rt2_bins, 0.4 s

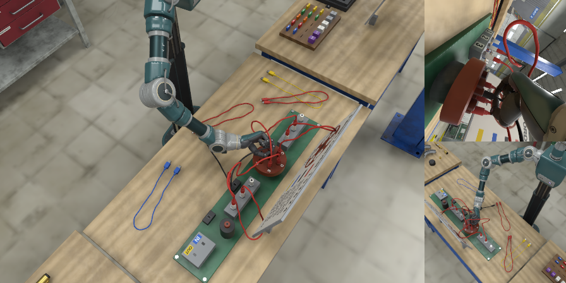R 581 -301 928, 97 -14 -21, 17 98 11, 0, tips 15 37 106, 19 54 109, 6 45 62, -10 43 56, -22 42 51. Base. Camera 782 -1017 2181, -30 44 -85, 87 49 -5

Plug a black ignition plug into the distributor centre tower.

0 128 128 128 128 128 128 255 127 123 132 126 133 132 128 128 130 128 127 130 128 127 129 128 128 128
